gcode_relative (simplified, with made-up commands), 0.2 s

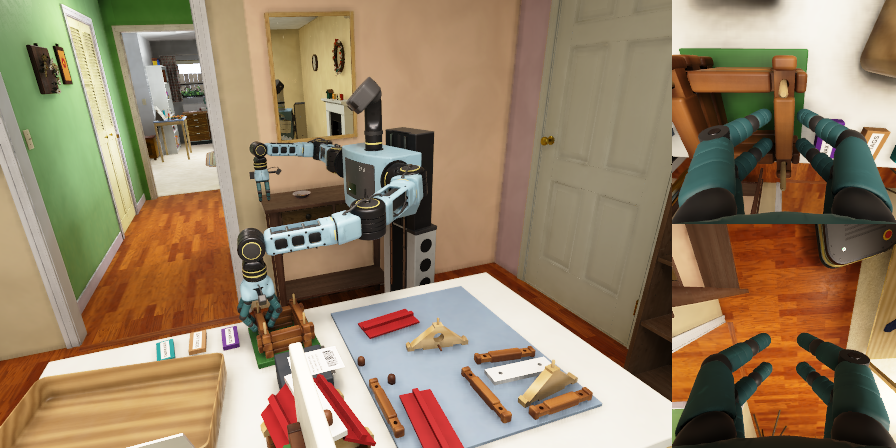R 310 -539 159, 0 0 -100, 26 96 0, 26, tips 18 -21 131, 19 21 131, -19 22 131, -19 -21 131. L 614 300 82, 0 -4 -100, 99 -15 0, 25, tips 19 21 131, 19 -21 131, -19 -21 131, -19 21 131. Base. Camera 831 1173 674, -43 -83 -36, -88 48 -5

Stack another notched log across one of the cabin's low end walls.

T2 G91 G1 X-3.7 Y3.5 Z26.5 A0.0 B0.0 C0.0 S26.2
